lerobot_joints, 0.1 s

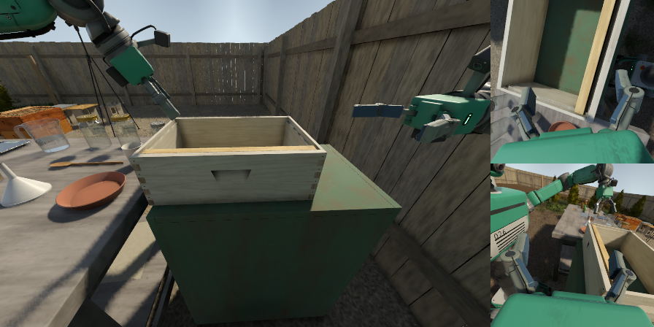R joints 144 74 46 115 9 -57 97, 393 -244 1186, -5 100 -7, 100 5 -4, 116. L joints 129 37 76 88 122 71 -16, 565 160 1171, 30 -40 -86, -90 -43 -11, 116. Torso joints 241. Base. Camera 133 -5 1267, 85 -4 -52, -5 -100 0
{"right_j1.pos": 143.6, "right_j2.pos": 73.5, "right_j3.pos": 46.5, "right_j4.pos": 114.6, "right_j5.pos": 9.4, "right_j6.pos": -57.5, "right_j7.pos": 97.3, "right_grip.pos": 100, "left_j1.pos": 129.0, "left_j2.pos": 36.9, "left_j3.pos": 75.8, "left_j4.pos": 88.2, "left_j5.pos": 121.8, "left_j6.pos": 70.7, "left_j7.pos": -15.8, "left_grip.pos": 100, "t1.pos": 241.1, "forward.pos": 0.0, "left.pos": 0.0, "turn_left.pos": 0.0}

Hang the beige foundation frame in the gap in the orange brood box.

{"right_j1.pos": 143.7, "right_j2.pos": 73.5, "right_j3.pos": 46.5, "right_j4.pos": 114.6, "right_j5.pos": 9.4, "right_j6.pos": -57.5, "right_j7.pos": 97.4, "right_grip.pos": 100, "left_j1.pos": 125.8, "left_j2.pos": 28.8, "left_j3.pos": 76.5, "left_j4.pos": 81.5, "left_j5.pos": 128.8, "left_j6.pos": 71.8, "left_j7.pos": -26.4, "left_grip.pos": 100, "t1.pos": 240.4, "forward.pos": -0.1, "left.pos": -0.1, "turn_left.pos": 0.0}
